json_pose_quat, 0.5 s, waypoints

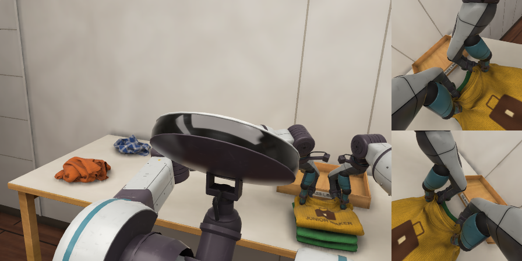R 914 -207 868, -18 -13 -98, 78 58 -22, 3, tips 22 42 154, 29 66 155, 6 64 155. L 889 -85 869, -21 5 -98, -95 23 22, 0, tips 21 -45 154, 32 -64 155, 6 -61 154. Base. Camera -352 -177 1487, 88 38 -30, 40 -91 3
{"right": {"position": [0.914, -0.207, 0.868], "rotation": [0.050, -0.447, -0.888, 0.099], "gripper": 0.003, "thumb": [0.022, 0.042, 0.154], "index": [0.029, 0.066, 0.155], "middle": [0.006, 0.064, 0.155]}, "left": {"position": [0.889, -0.085, 0.869], "rotation": [0.070, 0.615, -0.781, -0.085], "gripper": 0.000, "thumb": [0.021, -0.045, 0.154], "index": [0.032, -0.064, 0.155], "middle": [0.006, -0.061, 0.154]}, "base": [0.000, 0.000, 0.000]}

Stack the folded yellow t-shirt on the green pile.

{"right": {"position": [0.916, -0.207, 0.862], "rotation": [0.053, -0.447, -0.886, 0.108], "gripper": 0.000, "thumb": [0.023, 0.066, 0.145], "index": [0.029, 0.051, 0.148], "middle": [0.007, 0.056, 0.150]}, "left": {"position": [0.891, -0.084, 0.861], "rotation": [0.072, 0.613, -0.782, -0.093], "thumb": [0.024, -0.070, 0.145], "index": [0.029, -0.048, 0.149], "middle": [0.007, -0.055, 0.150]}}
